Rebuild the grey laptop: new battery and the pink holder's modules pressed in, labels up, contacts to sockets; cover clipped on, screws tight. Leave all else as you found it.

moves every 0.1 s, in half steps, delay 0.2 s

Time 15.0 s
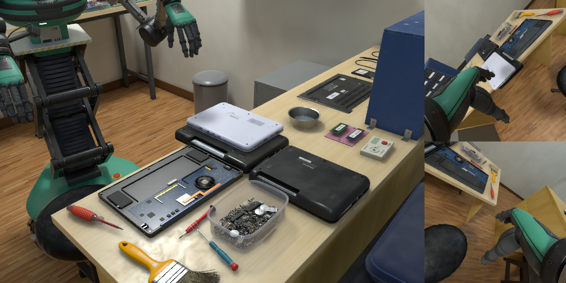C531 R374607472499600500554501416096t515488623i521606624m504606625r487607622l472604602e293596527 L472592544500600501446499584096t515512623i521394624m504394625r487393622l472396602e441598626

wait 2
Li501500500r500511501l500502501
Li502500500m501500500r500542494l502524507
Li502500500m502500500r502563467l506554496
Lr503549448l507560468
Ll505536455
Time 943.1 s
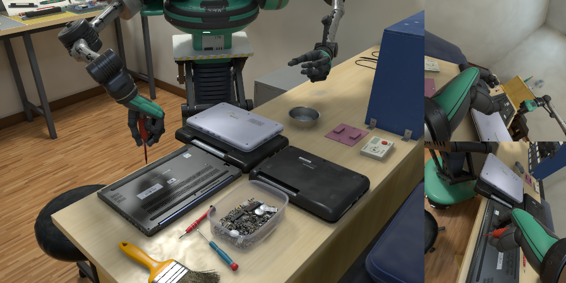C531 R455623455489598486580517557010t515532624i524558625m506556625r490543556l478542551e405575519 L558594508410500456456500590042t515482624i523425626m506425625r490460566l479461560e615562624

R499500502502436501500
R499500502502476501500
hold
hold
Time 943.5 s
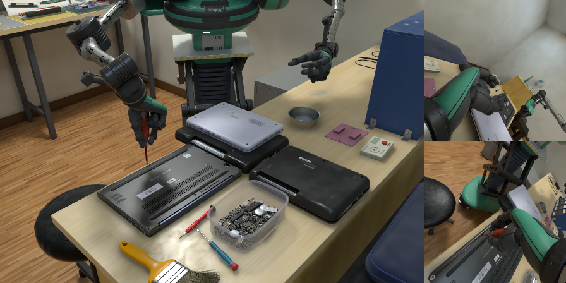C531 R455623455499598483535517592010t515532624i524558625m506556625r490543556l478542551e413572512 L558595508410500456456500590042t515482624i523425626m506425625r490460566l479461560e615562624

R498504499
R498508499
hold
hold
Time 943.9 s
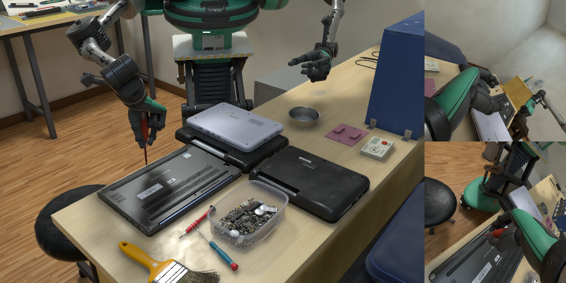C531 R455624455498598483535517592010t515532624i524558625m506556625r490543556l478542551e413572512 L558594508410500456456500590042t515482624i523425626m506425625r490460566l479461560e615562624

hold
R500498500
R500496500
R501496498
hold
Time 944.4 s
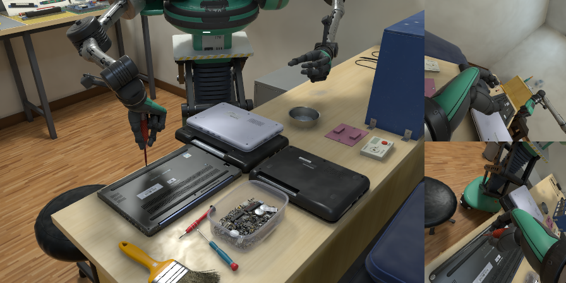C531 R455624455498598483535517592010t515532624i524558625m506556625r490543556l478542551e414572512 L558595508410500456456500590042t515482624i523425626m506425625r490460566l479461560e615562624

R500500497
R498502499
R500502500
hold
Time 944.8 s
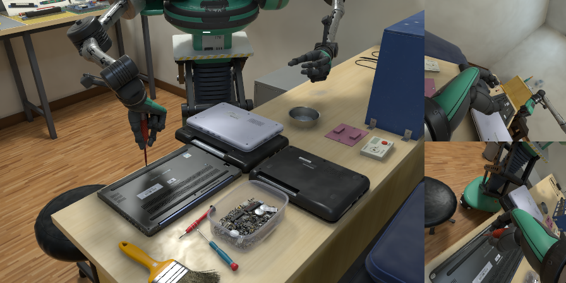C531 R455624455498598483535517592010t515532624i524558625m506556625r490543556l478542551e414572512 L558595508410500456456500590042t515482624i523425626m506425625r490460566l479461560e615562624

hold
R500498500
hold
R502498501
R502498504
hold
R500502500
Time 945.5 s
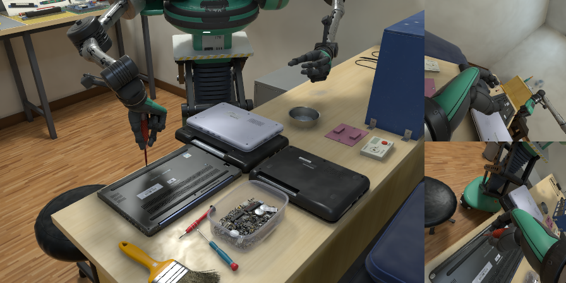C531 R455624455498598483535517592010t515532624i524558625m506556625r490543556l478542551e414572512 L558595508410500456456500590042t515482624i523425626m506425625r490460566l479461560e615562624

R500502500
hold
hold
R500500500500502500500
R500502500500514500500
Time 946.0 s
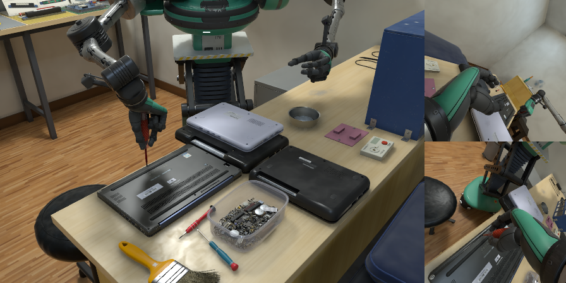C531 R455624455498598483535517592010t515532624i524558625m506556625r490543556l478542551e414572512 L558595508410500456456500590042t515482624i523425626m506425625r490460566l479461560e615562624

R501504498500528500500
R501504498500544500500
R501504498500558500500
R501504496500574500500
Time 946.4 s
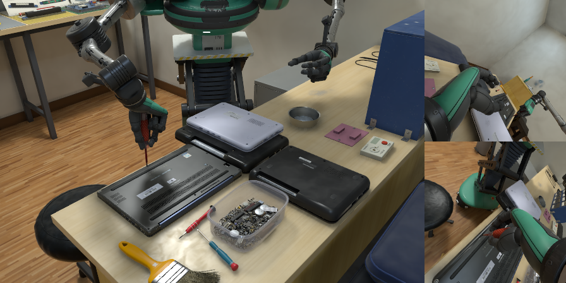C531 R455624455496598483547517586010t515532624i524558625m506556625r490543556l478542551e413573513 L558594509410500456456500590042t515482624i523425626m506425625r490460566l479461560e615562624

R501504496500586500500
R500504497500590500500
R498504499500586500500
R498504499498572499500
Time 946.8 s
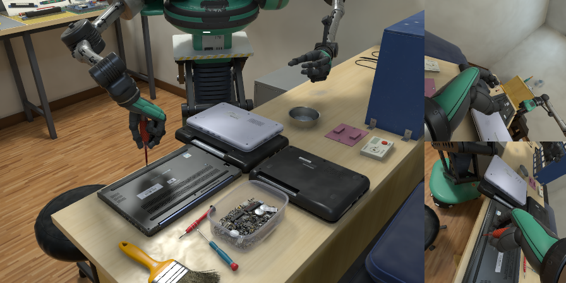C531 R455624454486598488585518549010t515532624i524558625m506556625r490543556l478542551e407575517 L558595509410500456456500590042t515482624i523425626m506425625r490460566l479461560e615562624

R498506499498556499500
R498506499501532498500
hold
hold
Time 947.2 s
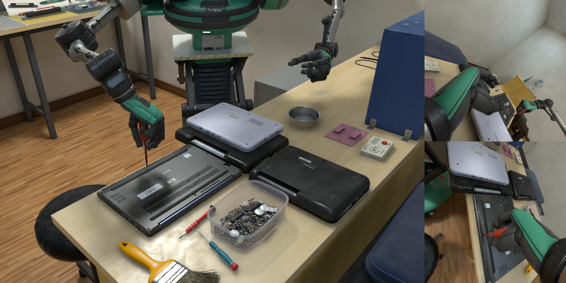C531 R455624454482598494598518504010t515532624i524558625m506556625r490543556l478542551e400577524 L558594509410500456456500590042t515482624i523425626m506425625r490460566l479461560e615562624

hold
R499504502500508500500
R498504499500522500500
R498506499500538500500
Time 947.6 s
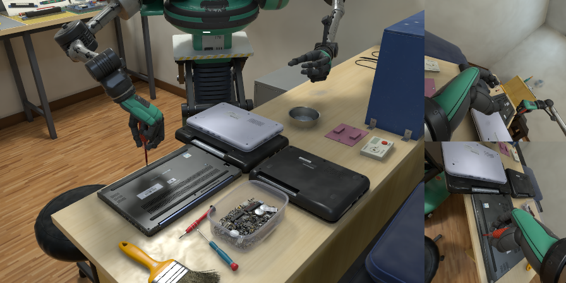C531 R455624454483598495598517502010t515532624i524558625m506556625r490543556l478542551e399577524 L558595509410500456456500590042t515482624i523425626m506425625r490460566l479461560e615562624

R498506499500552500500
R497504497500566500500
R497504497500580500500
R497506497500588500500
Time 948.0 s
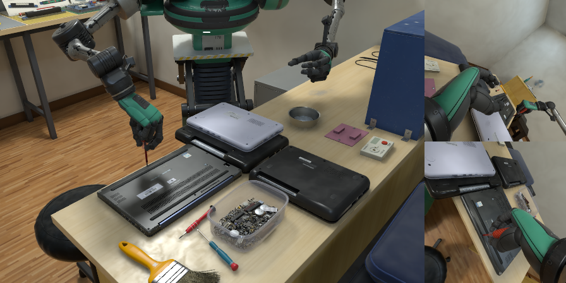C531 R455624454482598500594518472010t515532624i524558625m506556625r490543556l478542551e397578527 L558594509410500456456500590042t515482624i523425626m506425625r490460566l479461560e615562624

R496506499500588500500
R496506499500578500500
R496504499500564500500
R498504499500544500500
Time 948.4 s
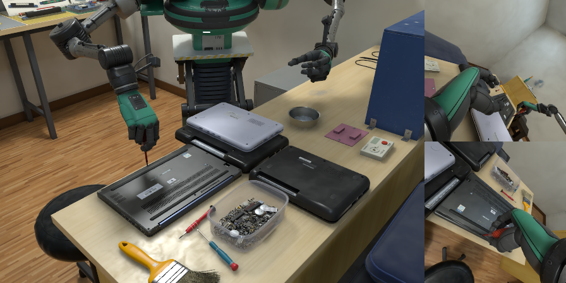C531 R454624454485598511561518423010t515532624i524558625m506556625r490543556l478542551e393578531 L558594509410500456456500590042t515482624i523425626m506425625r490460566l479461560e615562624

R500504500500522500500
hold
hold
R500504500500502500500
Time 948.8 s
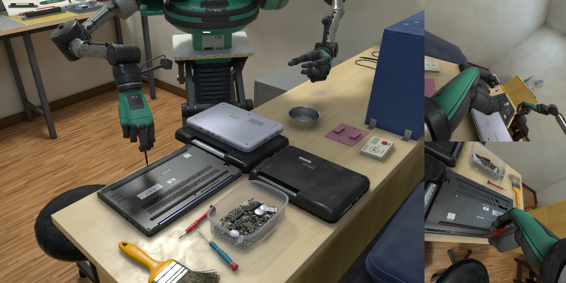C531 R454624453489598514539517409010t515532624i524558625m506556625r490543556l478542551e394579532 L558594509410500456456500590042t515482624i523425626m506425625r490460566l479461560e615562624

R499506502500514500500
R497506500503528500500
R497506500503544500500
R496504502502556501500
R495504503500572500500
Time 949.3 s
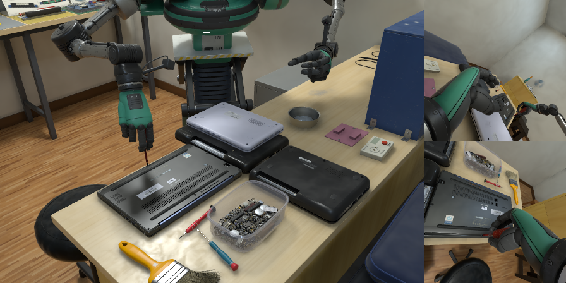C531 R454624454490598515530517406010t515532624i524558625m506556625r490543556l478542551e394580532 L558594509410500456456500590042t515482624i523425626m506425625r490460566l479461560e615562624

R495506503500586500500
R497506503502590501500
R497504503502586501500
R497504503502572501500
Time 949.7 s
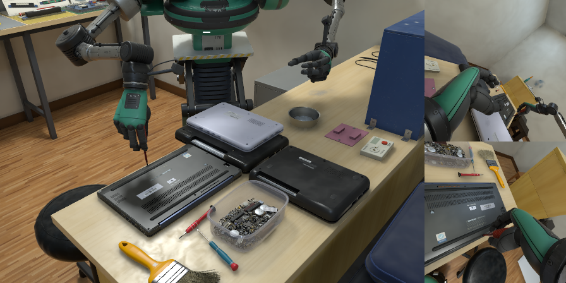C531 R453624454499598518481517403010t515532624i524558625m506556625r490543556l478542551e398583530 L558594509410500456456500590042t515482624i523425626m506425625r490460566l479461560e615562624

R497506503502556501500
R499504502502532501500
hold
hold
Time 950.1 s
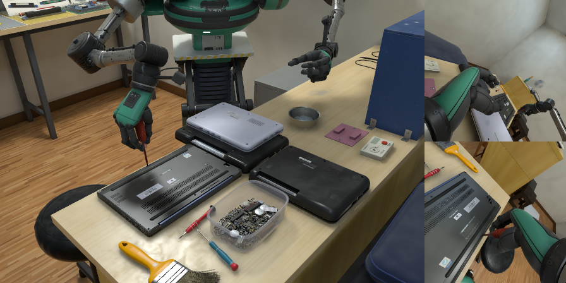C531 R453624454508598516435518426010t515532624i524558625m506556625r490543556l478542551e407588526 L558594509410500456456500590042t515482624i523425626m506425625r490460566l479461560e615562624

R500496500
R500490500502492501500
R503490500500456500500
R504494498500416500500
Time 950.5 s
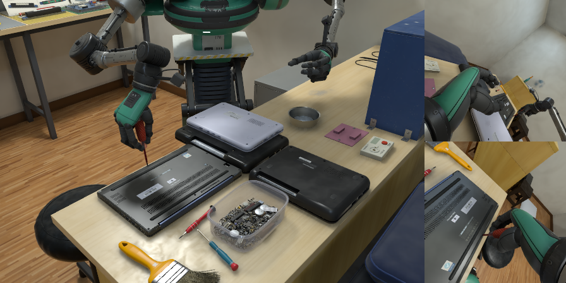C531 R453624455509598516431518430010t515532624i524558625m506556625r490543556l478542551e408588525 L558595509410500456456500590042t515482624i523425626m506425625r490460566l479461560e615562624

R504498498500396500500
R506498499500392500500e449468525
R507498501498392499500
R506498499498390499500
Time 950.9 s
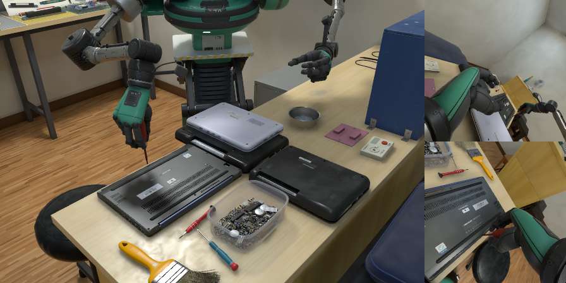C531 R453623454499598519473518405010t515532624i524558625m506556625r490543556l478542551e401585528 L558594509410500456456500590042t515482624i523425626m506425625r490460566l479461560e615562624

R504500501498390499500
R504498501498392499500
R504498501500392497500
R504498501500390497500
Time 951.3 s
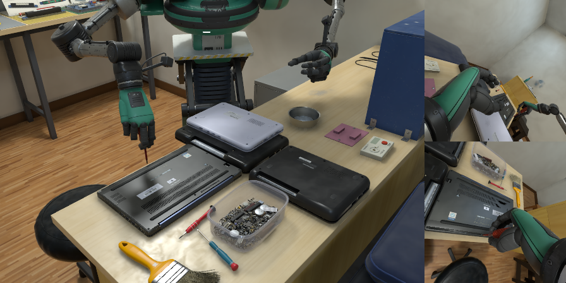C531 R454623454486598513549519415010t515532624i524558625m506556625r490543556l478542551e394579532 L558595509410500456456500590042t515482624i523425626m506425625r490460566l479461560e615562624

R503498503500390497500
R502500504501392498500
R500500503500392500500
R500498503500392500500
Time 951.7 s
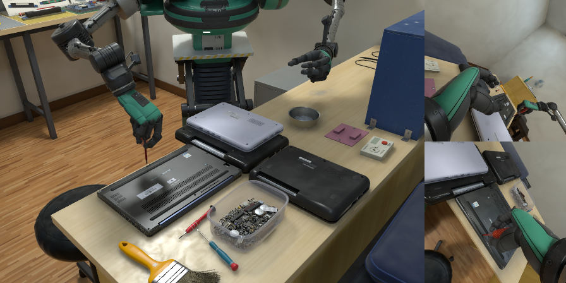C531 R455623454481598500595518475010t515532624i524558625m506556625r490543556l478542551e396578528 L558595508410500456456500590042t515482624i523425626m506425625r490460566l479461560e615562624

R500498503500392500500
R500500503500392500500
R497502503502392501500
R496502502502398501500e541472461
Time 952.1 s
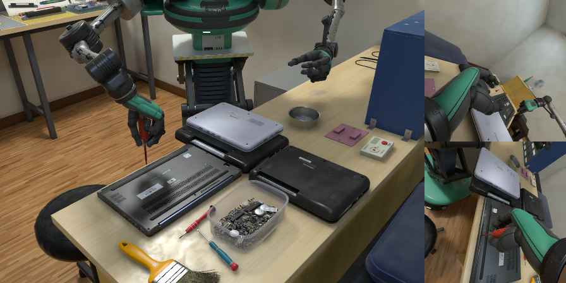C531 R455623454488598487585517549010t515532624i524558625m506556625r490543556l478542551e406577519 L558595508410500456456500590042t515482624i523425626m506425625r490460566l479461560e615562624

R497500500502434501500
hold
hold
hold
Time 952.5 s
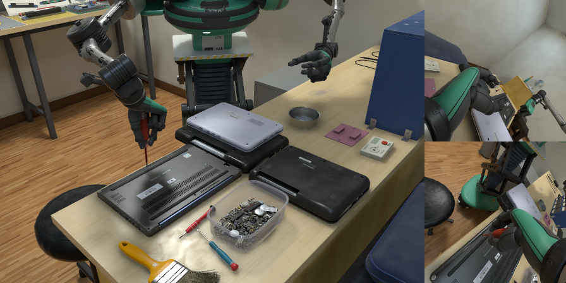C531 R455623455499598483536517592010t515532624i524558625m506556625r490543556l478542551e414572512 L558595508410500456456500590042t515482624i523425626m506425625r490460566l479461560e615562624

R500500503
R499502504
R497504503
R499506502
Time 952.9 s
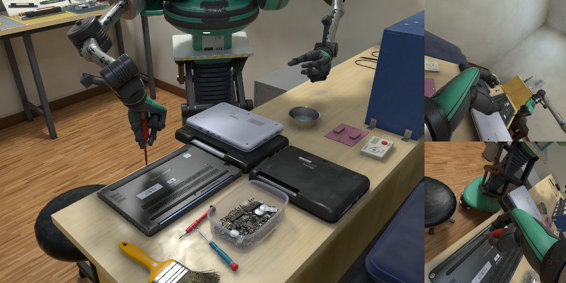C531 R455623455499599483535516592010t515532624i524558625m506556625r490543556l478542551e414572512 L558594509410500456456500590042t515482624i523425626m506425625r490460566l479461560e615562624

hold
hold
hold
hold
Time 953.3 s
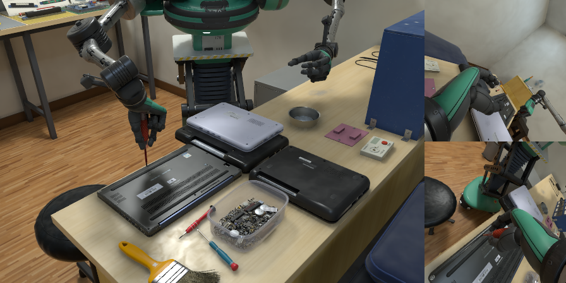C531 R455624455499598483535517592010t515532624i524558625m506556625r490543556l478542551e414573512 L558594509410500456456500590042t515482624i523425626m506425625r490460566l479461560e615562624

hold
R500500497
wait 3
R500500500
hold
hold
R500500500500506500500
R503502500500520500500
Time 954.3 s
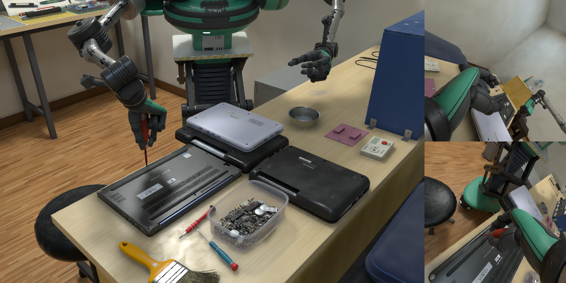C531 R455624455499599483535516592010t515532624i524558625m506556625r490543556l478542551e414573512 L558594509410500456456500590042t515482624i523425626m506425625r490460566l479461560e615562624

R503504500500534500500
R501504498500546500500
R501504498500554500500
R501504498500558500500
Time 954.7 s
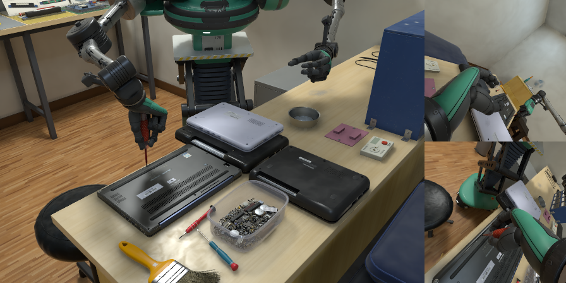C531 R455624455496599483547517587010t515532624i524558625m506556625r490543556l478542551e413574513 L558594509410500456456500590042t515482624i523425626m506425625r490460566l479461560e615562624

R500506497500560500500
R498506499498562499500
R498506499498562499500
R498504499500562500500
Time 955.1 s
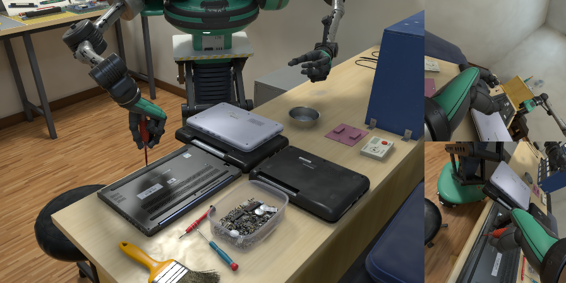C531 R455624454489598486577517561010t515532624i524558625m506556625r490543556l478542551e408576517 L558595509410500456456500590042t515482624i523425626m506425625r490460566l479461560e615562624

R498506499501558498500
R500506500501552498500
R500506500500538500500
R499506502500520500500
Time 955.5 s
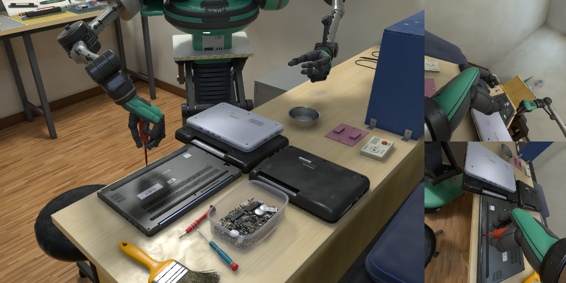C531 R455624454484598491596517522010t515532624i524558625m506556625r490543556l478542551e402578522 L558595509410500456456500590042t515482624i523425626m506425625r490460566l479461560e615562624

hold
hold
R499506502502502501500
R499506502502514501500
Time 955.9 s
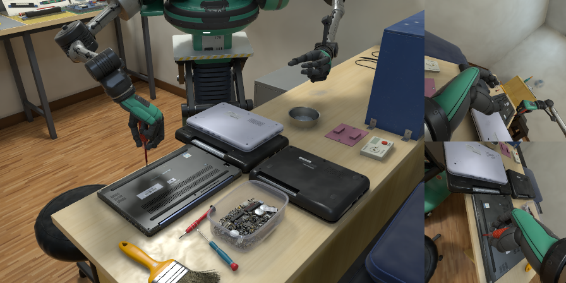C531 R455624454483598494598517504010t515532624i524558625m506556625r490543556l478542551e399578525 L558594509410500456456500590042t515482624i523425626m506425625r490460566l479461560e615562624

R500506500502528501500
R497506500500542500500
R497506500501552498500
R497506500503558500500
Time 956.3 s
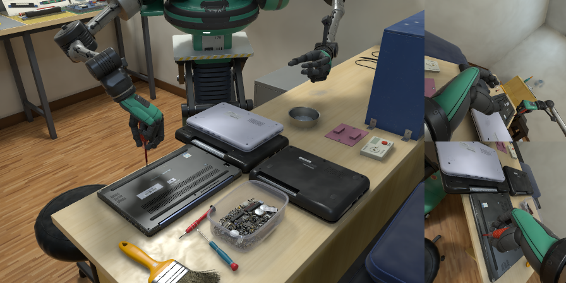C531 R455624454482598496598518494010t515532624i524558625m506556625r490543556l478542551e398578526 L558595509410500456456500590042t515482624i523425626m506425625r490460566l479461560e615562624

R498508499502560501500
R498506499500560500500
R497506500500558500500
R497506500502558501500
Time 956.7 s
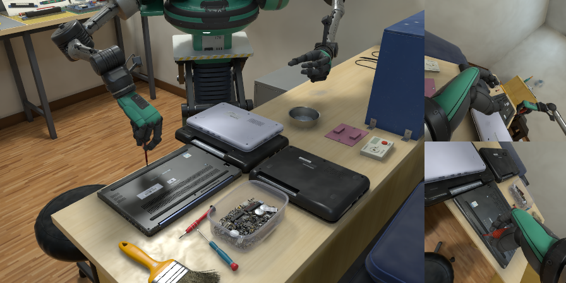C531 R455624454482598503588518456010t515532624i524558625m506556625r490543556l478542551e395579530 L558594509410500456456500590042t515482624i523425626m506425625r490460566l479461560e615562624

R498508499502558501500
R497508500500554500500
R497506500500548500500
R497506500502530501500
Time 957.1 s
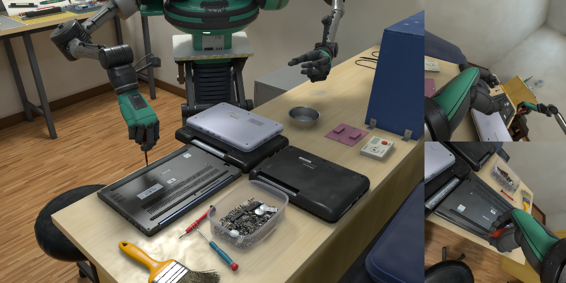C531 R454624454485598510562518424010t515532624i524558625m506556625r490543556l478542551e394579532 L558594509410500456456500590042t515482624i523425626m506425625r490460566l479461560e615562624

R500506500502512501500
hold
hold
R499506502500502500500
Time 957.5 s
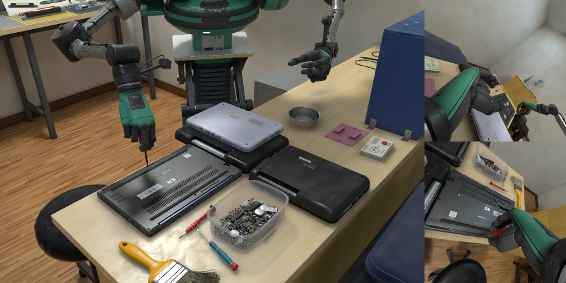C531 R454624454487598513543518412010t515532624i524558625m506556625r490543556l478542551e394580532 L558594509410500456456500590042t515482624i523425626m506425625r490460566l479461560e615562624

R499506502500514500500
R497508500502528501500
R497506500502540501500
R497506500502548501500
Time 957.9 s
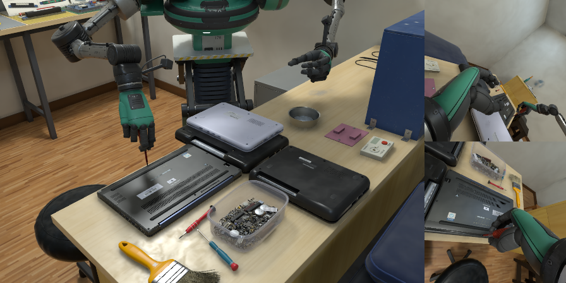C531 R454624454488598514537517409010t515532624i524558625m506556625r490543556l478542551e394580532 L558594509410500456456500590042t515482624i523425626m506425625r490460566l479461560e615562624

R497508500500554500500
R496508502500558500500
R496506502502560501500
R496506502502562501500
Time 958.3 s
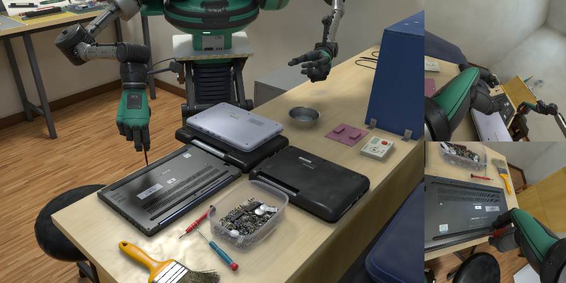C531 R454624454494598517503517402010t515532624i524558625m506555625r490543556l478542551e396582531 L558594509410500456456500590042t515482624i523425626m506425625r490460566l479461560e615562624

R496506502502562501500
R496506502502562501500
R497506503502558501500
R497506503500550500500
